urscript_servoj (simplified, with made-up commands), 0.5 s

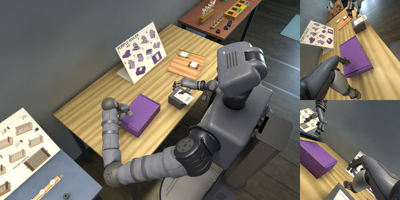R joints -34 20 15 131 57 -31 -33, 404 -257 157, 56 20 -81, 76 26 59, 32, tips 15 23 125, 24 71 125, 6 71 126, -10 40 66, -21 39 59. L joints 49 34 -50 96 72 -82 -30, 515 122 174, -4 17 -98, -23 96 17, 90, tips 15 6 124, 23 -99 126, 6 -99 125, -10 -40 66, -21 -39 60. Torso joints 788. Base. Camera 0 544 1161, 38 -49 -78, -79 -61 0
right: servoj([-0.5953, 0.3439, 0.2578, 2.2925, 0.9981, -0.5413, -0.5814])
right: rq_move(170)
right: set_thumb([0.015, 0.023, 0.125])
right: set_index([0.024, 0.071, 0.125])
right: set_middle([0.006, 0.071, 0.126])
right: set_ring([-0.010, 0.040, 0.066])
right: set_little([-0.021, 0.039, 0.059])
left: servoj([0.8628, 0.5982, -0.8809, 1.6750, 1.2518, -1.4231, -0.5237])
left: rq_move(17)
left: set_thumb([0.015, 0.006, 0.124])
left: set_index([0.023, -0.099, 0.126])
left: set_middle([0.006, -0.099, 0.125])
left: set_ring([-0.010, -0.040, 0.066])
left: set_little([-0.021, -0.039, 0.060])
set_torso([0.788])
set_base([0.000, 0.000, 0.0000])

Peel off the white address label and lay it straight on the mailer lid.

right: servoj([-0.5778, 0.3393, 0.2522, 2.2835, 0.9847, -0.5516, -0.5733])
right: set_ring([-0.010, 0.041, 0.066])
left: servoj([0.8667, 0.5892, -0.8833, 1.6514, 1.2526, -1.4207, -0.5366])
left: rq_move(18)
left: set_thumb([0.015, 0.006, 0.125])
set_base([-0.096, 0.005, -0.1047])
